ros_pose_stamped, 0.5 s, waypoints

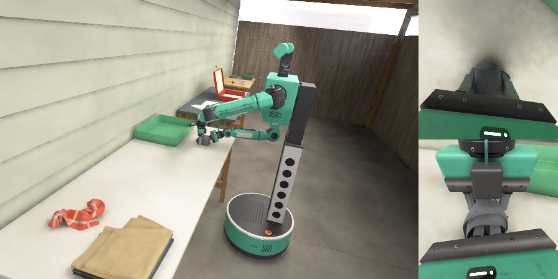R 565 10 39, 87 33 -38, 41 -90 17, 7. L 587 19 22, 0 -1 -100, 35 -94 1, 50. Base. Camera 76 1769 845, 22 -89 -40, -95 -28 10
right_pose: {position: {x: 0.5645, y: 0.0096, z: 0.0386}, orientation: {x: -0.801, y: -0.223, z: -0.554, w: 0.049}}
right_gripper: {position: 0.0073}
left_pose: {position: {x: 0.5870, y: 0.0191, z: 0.0225}, orientation: {x: 0.984, y: 0.178, z: -0.003, w: 0.005}}
left_gripper: {position: 0.0503}
base: {forward: 0.0000, left: 0.0000, turn_left: 0.000}

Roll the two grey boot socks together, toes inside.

right_pose: {position: {x: 0.5645, y: 0.0096, z: 0.0384}, orientation: {x: -0.801, y: -0.223, z: -0.554, w: 0.049}}
right_gripper: {position: 0.0089}
left_pose: {position: {x: 0.5870, y: 0.0186, z: 0.0223}, orientation: {x: 0.984, y: 0.178, z: -0.003, w: 0.005}}
left_gripper: {position: 0.0430}
